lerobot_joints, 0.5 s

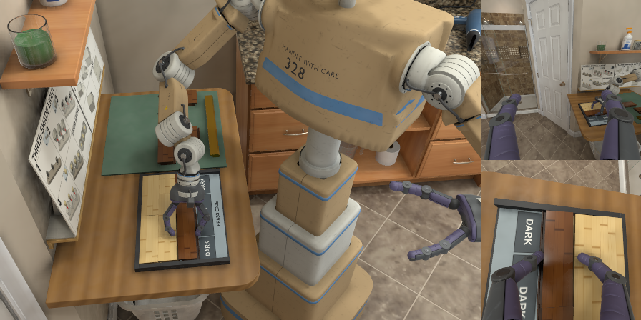R joints 44 27 -70 85 -47 -41 155, 440 -140 34, 37 23 -90, 74 -66 13, 54, tips 0 -36 146, 0 35 146. L joints -3 51 53 113 -75 32 155, 371 378 467, 65 -76 -7, -76 -65 2, 126, tips 0 75 146, 0 -74 147. Torso joints 653. Base. Camera 952 498 1119, -54 -46 -71, -66 75 1
{"right_j1.pos": 44.3, "right_j2.pos": 27.2, "right_j3.pos": -69.8, "right_j4.pos": 84.6, "right_j5.pos": -47.1, "right_j6.pos": -40.9, "right_j7.pos": 155.2, "right_grip.pos": 43, "right_thumb_x.pos": 0.0, "right_thumb_y.pos": -35.9, "right_thumb_z.pos": 146.0, "right_index_x.pos": 0.0, "right_index_y.pos": 35.1, "right_index_z.pos": 146.3, "left_j1.pos": -3.4, "left_j2.pos": 51.4, "left_j3.pos": 53.3, "left_j4.pos": 113.5, "left_j5.pos": -75.0, "left_j6.pos": 32.1, "left_j7.pos": 155.0, "left_grip.pos": 100, "left_thumb_x.pos": 0.0, "left_thumb_y.pos": 74.6, "left_thumb_z.pos": 146.0, "left_index_x.pos": 0.0, "left_index_y.pos": -74.1, "left_index_z.pos": 146.5, "t1.pos": 653.3, "forward.pos": 0.0, "left.pos": 0.0, "turn_left.pos": 0.0}

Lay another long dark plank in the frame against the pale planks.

{"right_j1.pos": 45.0, "right_j2.pos": 27.5, "right_j3.pos": -68.7, "right_j4.pos": 85.5, "right_j5.pos": -49.3, "right_j6.pos": -41.0, "right_j7.pos": 156.4, "right_grip.pos": 46, "right_thumb_x.pos": 0.0, "right_thumb_y.pos": -38.6, "right_thumb_z.pos": 146.1, "right_index_x.pos": 0.0, "right_index_y.pos": 37.1, "right_index_z.pos": 146.3, "left_j1.pos": -3.4, "left_j2.pos": 51.4, "left_j3.pos": 53.3, "left_j4.pos": 113.5, "left_j5.pos": -75.0, "left_j6.pos": 32.1, "left_j7.pos": 155.0, "left_grip.pos": 100, "left_thumb_x.pos": 0.0, "left_thumb_y.pos": 74.6, "left_thumb_z.pos": 146.0, "left_index_x.pos": 0.0, "left_index_y.pos": -74.1, "left_index_z.pos": 146.5, "t1.pos": 653.3, "forward.pos": 0.0, "left.pos": 0.0, "turn_left.pos": 0.0}
